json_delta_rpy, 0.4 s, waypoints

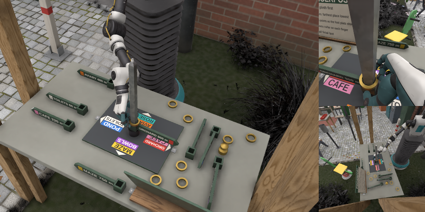R 545 -624 87, 55 20 -81, 34 -94 -1, 38, tips 15 11 114, 15 83 115, 6 44 78, -10 40 65, -21 39 59. Base. Camera 1257 -1210 1187, -47 49 -73, 69 72 4

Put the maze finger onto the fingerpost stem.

{"arm": {"position": {"x": -52.7, "y": -31.5, "z": 33.9}, "rotation": {"roll": -2.0, "pitch": 4.0, "yaw": -2.5}, "thumb": {"thumb_x": 0.1, "thumb_y": -0.8, "thumb_z": 0.2}, "index": {"index_x": 0.1, "index_y": 0.2, "index_z": 0.2}, "middle": {"middle_x": 0.1, "middle_y": 0.2, "middle_z": -2.9}, "ring": {"ring_x": 0.0, "ring_y": 0.3, "ring_z": 0.9}, "little": {"little_x": 0.3, "little_y": 0.0, "little_z": 0.2}}}
